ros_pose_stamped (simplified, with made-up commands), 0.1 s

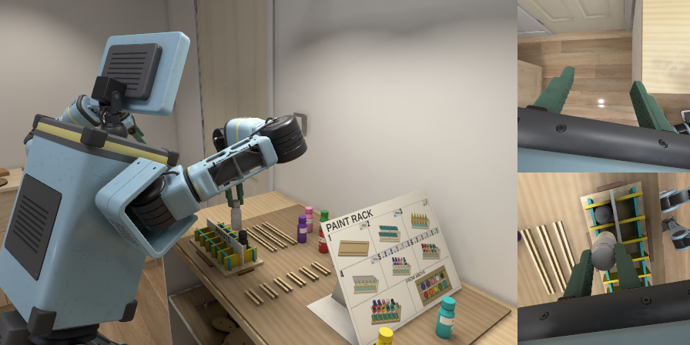R 399 -162 207, -6 -20 -98, -96 26 0, 27. L 414 395 339, 57 0 -82, -41 -86 -29, 70. Base. Camera -354 -932 651, 71 63 -30, 66 -75 -1
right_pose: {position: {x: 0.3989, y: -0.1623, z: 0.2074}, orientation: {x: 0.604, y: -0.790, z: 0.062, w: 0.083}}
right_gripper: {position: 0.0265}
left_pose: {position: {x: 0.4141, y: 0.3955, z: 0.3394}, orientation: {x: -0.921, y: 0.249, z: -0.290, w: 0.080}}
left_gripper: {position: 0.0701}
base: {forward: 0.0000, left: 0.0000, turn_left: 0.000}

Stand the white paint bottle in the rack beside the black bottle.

right_pose: {position: {x: 0.3984, y: -0.1622, z: 0.1768}, orientation: {x: 0.604, y: -0.790, z: 0.061, w: 0.083}}
right_gripper: {position: 0.0000}
left_pose: {position: {x: 0.4140, y: 0.3958, z: 0.3386}, orientation: {x: -0.921, y: 0.249, z: -0.290, w: 0.080}}
